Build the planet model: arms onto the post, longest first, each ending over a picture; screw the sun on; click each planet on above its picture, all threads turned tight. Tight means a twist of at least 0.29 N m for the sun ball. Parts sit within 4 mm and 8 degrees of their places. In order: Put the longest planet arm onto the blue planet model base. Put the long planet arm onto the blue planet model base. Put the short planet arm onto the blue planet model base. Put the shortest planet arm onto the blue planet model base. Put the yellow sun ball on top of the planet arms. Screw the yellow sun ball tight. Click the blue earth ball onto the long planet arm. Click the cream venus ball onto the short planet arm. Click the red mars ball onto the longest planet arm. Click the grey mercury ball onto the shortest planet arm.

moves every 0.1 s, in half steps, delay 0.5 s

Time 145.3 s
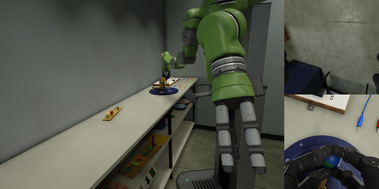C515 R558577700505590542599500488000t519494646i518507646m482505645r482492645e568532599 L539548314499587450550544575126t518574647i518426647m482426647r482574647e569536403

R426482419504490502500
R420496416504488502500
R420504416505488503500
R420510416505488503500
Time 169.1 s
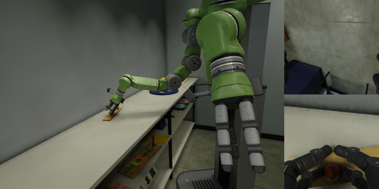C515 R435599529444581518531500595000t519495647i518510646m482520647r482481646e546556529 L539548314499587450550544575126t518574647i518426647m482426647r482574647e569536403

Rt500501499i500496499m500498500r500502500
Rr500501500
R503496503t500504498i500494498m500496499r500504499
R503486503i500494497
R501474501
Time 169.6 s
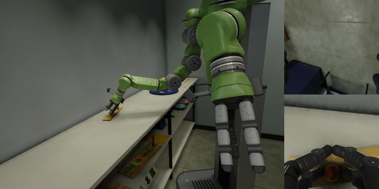C515 R435599529444581518531500595000t519495647i518508647m482520646r482481646e546556529 L539548314499587450550544575126t518574647i518426647m482426647r482574647e569536403

R501454501
R501436501
R501420501
R501412501t500504498
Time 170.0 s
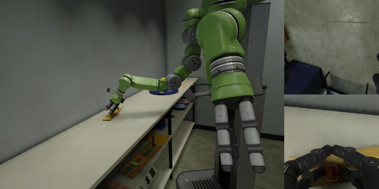C515 R435598529444581518531500595000t519495647i518507647m482519646r482482646e546556529 L539548314499587450550544575126t518574647i518426647m482426647r482574647e569536403

R501416501i500495498
R501430501t500503498
R501458501500500500500
R501484501
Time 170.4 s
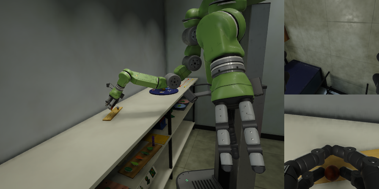C515 R435588529444581518531500595000t519495647i518507647m482518646r482483646e545554529 L539548314499587450550544575126t518574647i518426647m482426647r482574647e569536403

hold
hold
B500498497
Ri500496498 B499492487
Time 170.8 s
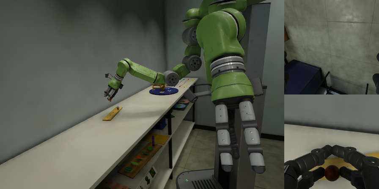C515 R435572529444581518531500595000t519495646i518507647m482518646r482483646e542549528 L539548314499587450550544575126t518574647i518426647m482426647r482574647e569536403

B498482471
Rt500503499 B496473456
B495465443
B494459433
B493454426
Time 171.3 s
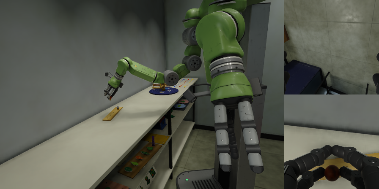C515 R435572530444581519532500595000t519495646i518507647m482518646r482483646e542549529 L538549314498587450550544575126t518574647i518426647m482426647r482574647e569536403

B492452423
B492453424
Rt500502498 B493456427
R503496497 B493460434
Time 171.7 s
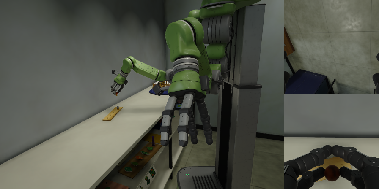C515 R446572570448581527546500589000t519495646i518507646m482518646r482483646e551549553 L513548341491587451562544566126t518574647i518426647m482426647r482574647e558536424

B495466444
B496474457
B498482471
B499492486
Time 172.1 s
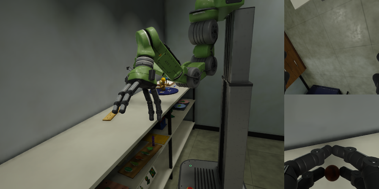C515 R471572621455581538564500577000t519495646i518507646m482518646r482483646e569549581 L487548383480587454574544551126t518574647i518426647m482426647r482574647e548536454

hold
hold
hold
hold
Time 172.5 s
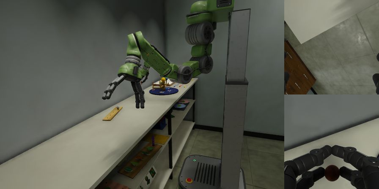C515 R492572650460581543574501568000t519494646i518507646m482518646r482483646e584549596 L477548411474586457580544540126t518574647i518426647m482426647r482574647e546536473

hold
hold
hold
hold
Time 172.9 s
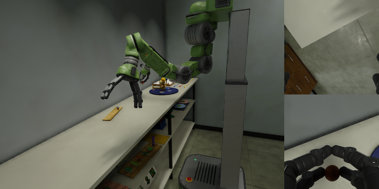C515 R492572650461581544574500567000t519494646i518507646m482518646r482483646e584549597 L475549411474587458581543540126t518574647i518426647m482426647r482574647e546536474

hold
hold
hold
R513500526500502500500
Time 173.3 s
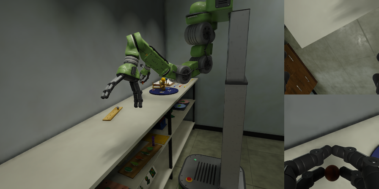C515 R492572650461581544574500567000t519494646i518507646m482518646r482483646e584549597 L476548412474587457580544540126t518574647i518426647m482426647r482574647e546536474

R524500554500504500500
R534498574500506500500
R537498584499508501500
R540498593500508500500
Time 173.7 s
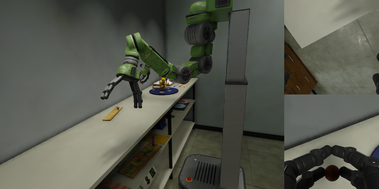C515 R492572650461581544574500567000t519494646i518507646m482518646r482483646e584549597 L475548411474587458581544540126t518574647i518426647m482426647r482574647e546536474

R541500595500510500500
R541498595500510500500
R541500595500508500500
R540498593500508500500
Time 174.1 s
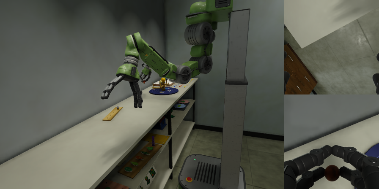C515 R498572663462581545577500564000t519494646i518507646m482518646r482483646e585549602 L475548412474587458581544540126t518574647i518426647m482426647r482574647e546536474

R540498590501508501500
R536498580501508501500i500497498
R529500563500506500500
R516498536i500497499
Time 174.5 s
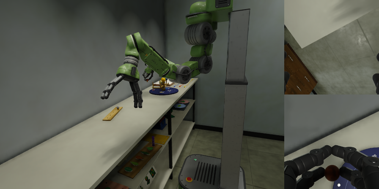C515 R506572683465581547581500559000t519494646i518507646m482518646r482483646e586547610 L475548412474587458581544540126t518574647i518426647m482426647r482574647e546536474

Ri500497499
R503498500
hold
hold
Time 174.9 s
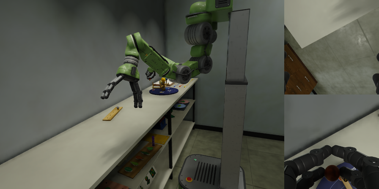C515 R513572699468581548583501555000t519494645i518507646m482518646r482483646e586544617 L476548412474587457580544540126t518574647i518426647m482426647r482574647e546536474

hold
R519500488501502501500
R533500476
R533506476501502499500
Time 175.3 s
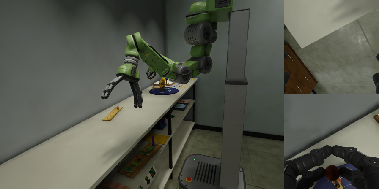C515 R513572701468581549584500555000t519494645i518507646m482518646r482483646e586544618 L475548412474587457580544540126t518574647i518426647m482426647r482574647e546536474

R521508487
R509508495
hold
hold
R503500500
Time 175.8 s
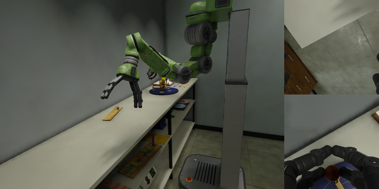C515 R517572698468581550584500554000t519494645i518507646m482518646r482483646e589547615 L475548412474587457581544540126t518574647i518426647m482426647r482574647e546536474

hold
hold
hold
hold
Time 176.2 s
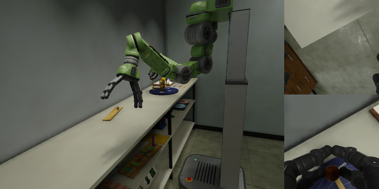C515 R519574697469581550584499554000t519494645i518507646m482518646r482483646e590547614 L476548412474587457580544540126t518574647i518426647m482426647r482574647e546536474

R503498500i500496499
hold
hold
hold
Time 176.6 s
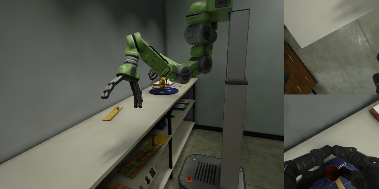C515 R519574697469581550584499554000t519494645i518507646m482518646r482483646e590547614 L476548412474587457580544540126t518574647i518426647m482426647r482574647e546536474

R501502499
R501506499
R501508499500500503500
R503508500
R503508500
R503508500
hold
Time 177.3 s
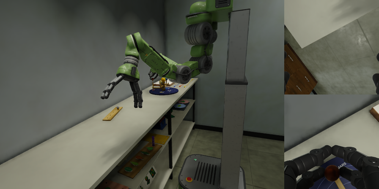C515 R519574697469581550584499554000t519494645i518507646m482518646r482483646e590548614 L476548412474587457580544540126t518574647i518426647m482426647r482574647e546536474

hold
hold
Ri500497498
Rt500497500i500502499m500498499r500502499
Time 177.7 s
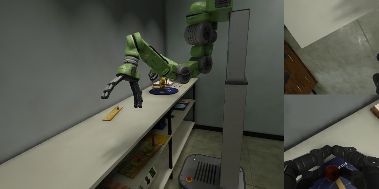C515 R519576697468581550584500554000t519494645i518507646m482518646r482483646e591548613 L476548412474587457580544540126t518574647i518426647m482426647r482574647e546536474

Rt500489501i500510500m500501500r500499500
Rt500483501i500516501m500503500r500496500
Rr500496501
hold
Rt500498500i500503500
hold
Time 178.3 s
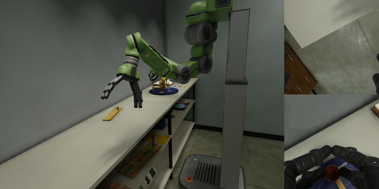C515 R519576697468581550584500554002t519491646i518509646m482519646r482482646e591549613 L476548412474587457580544540126t518574647i518426647m482426647r482574647e546536474

Rt500501500
Ri500499500
Rt500501500
hold
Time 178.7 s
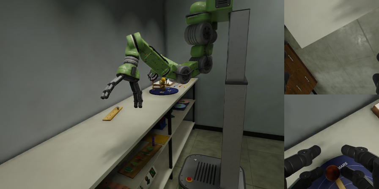C515 R519576697468581550584500554028t519478646i518522647m482521646r482478647e591549613 L475548412474587457580544540126t518574647i518426647m482426647r482574647e546536474

R503494497
R506488495t500502500i500497500m500498500r500503500
R504482496t500505500i500495500m500496500r500506500
R503480497i500495500
R503484500t500505500i500495500m500496500r500506500
R503490500t500505500i500495500m500496500r500506500
R501494501t500505500i500495500m500496500r500506500
R500494500t500505500i500495500m500496500r500506500
Rt500505500i500495500m500496500r500506499
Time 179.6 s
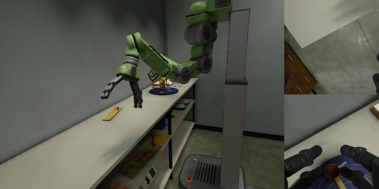C515 R519574696468580550584500554021t519481646i518519647m482519646r482482647e591548613 L476548412474587457580544540126t518574647i518426647m482426647r482574647e546536474

R503498500t500505500i500495500m500496500r500506499
Rt500505500i500495500m500496500r500505500
R503500500t500505500i500495500m500496500
R503508500i500495500m500496500
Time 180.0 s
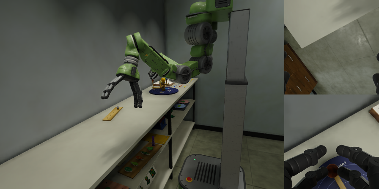C515 R519572696468580550584500554010t519487646i518513647m482515646r482488647e591547614 L475548412474587457580544540126t518574647i518426647m482426647r482574647e546536474

R503516500m500496500
R503520500m500495500
R504526499t500503499i500495498m500497499r500503499
R503526500t500505497i500492496m500495497r500506497
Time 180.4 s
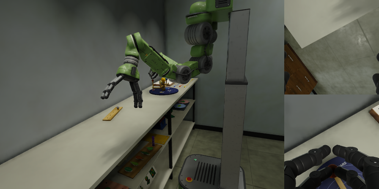C515 R519572696468581550584500554000t519493647i518508647m482510646r482494647e591547614 L476548412474587457580544540126t518574647i518426647m482426647r482574647e546536474

Rm500495497
R503526500t500505498r500506498
Ri500493497m500494498
R504524499
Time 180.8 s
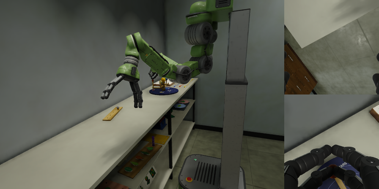C515 R519572696467580551584500554000t519494647i518507648m482509647r482495647e591548613 L476548411474587458580544540126t518574647i518426647m482426647r482574647e546536474

R504512499t500499499i500499499m500499500r500500499
R502500496t500489499i500510499m500507500r500489500
R494488481499496499500t500483500i500517500m500513501r500482501
R484476461499492501500t500484500i500517500m500514500r500482501
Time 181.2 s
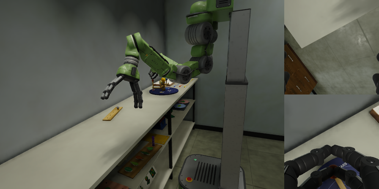C515 R519573696467580551584500554000t519494647i518506647m482510646r482495646e591548613 L476548411474587458580544540126t518574647i518426647m482426647r482574647e546536474

R471478435499488501500m500510500
R461490417499486501500t500497500i500505500m500504500r500495500
R453504405499482501500i500501500
R450510405498480504500
R450512405498480504500
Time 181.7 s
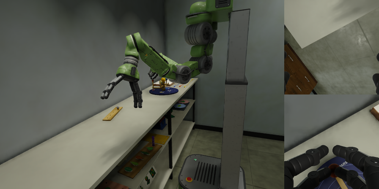C515 R518572694467581549583500555018t519482647i518516647m482517647r482484646e590548612 L475548412474587457581544540126t518574647i518426647m482426647r482574647e546536474

R451512402498482504500
R452512401500482503500
R452512401500482503500
R451510402500480506500
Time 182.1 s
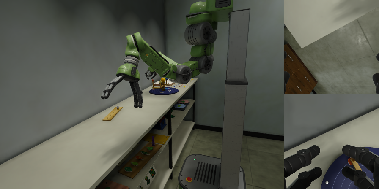C515 R509570677461581545577502564031t519476647i518524647m482524647r482477647e590550605 L476548411474587458580544540126t518574647i518426647m482426647r482574647e546536474

R451512402500480506500
R452512404500482506500
R452512404500482506500
R452510404502480506500
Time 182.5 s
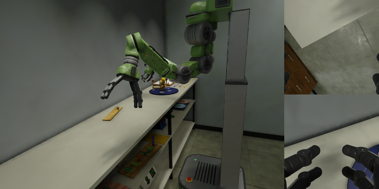C515 R498573656454580539568503573031t519476647i518523647m482523647r482477647e590552598 L475548412474587457581544540126t518574647i518426647m482426647r482574647e546536474

R452512404502480506500
R451512402501482507500
R451512402501482507500
R452512404504482507500
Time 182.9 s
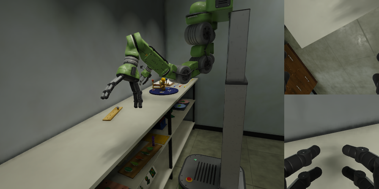C515 R488575639448578534559505580031t519476647i518523647m482523647r482477647e590553594 L475548412474587457581544540126t518574647i518426647m482426647r482574647e546536474

R452510404504482507500
R452510404502482509500
R452510404502482509500
R452510404504482507500
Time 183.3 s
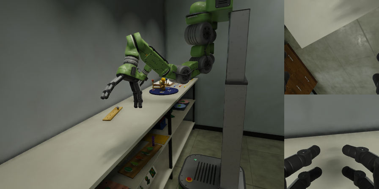C515 R477577618441576528548505588031t519476647i518523647m482523647r482477647e587554589 L475548412474587457580544540126t518574647i518426647m482426647r482574647e546536474

R451510402504482507500
R451512402504484510500
R452512404504484510500
R453512405505484509500
